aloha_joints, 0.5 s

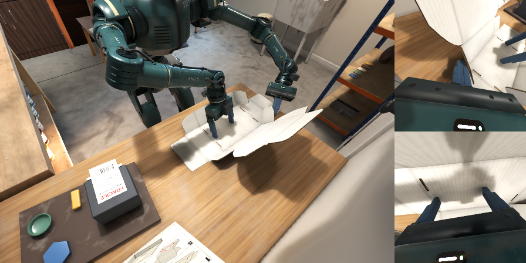R joints 98 22 -114 104 67 -64 86, 490 -48 18, 39 4 -92, -9 100 0, 99. L joints 64 48 -73 83 -65 40 -52, 591 146 54, 38 -75 -54, -89 -45 0, 0. Torso joints 374. Base. Camera 763 -486 610, -43 45 -78, 67 74 5
[1.109, 0.840, -1.265, 1.445, -1.133, 0.692, -0.910, 0.00, 1.704, 0.378, -1.988, 1.813, 1.171, -1.115, 1.495, 0.90, 0.374, 0.000, 0.000, 0.000]

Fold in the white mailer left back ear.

[1.156, 0.769, -1.403, 1.552, -1.298, 0.535, -0.677, 0.00, 1.673, 0.378, -1.967, 1.729, 1.320, -1.103, 1.351, 0.91, 0.374, 0.000, 0.000, 0.000]
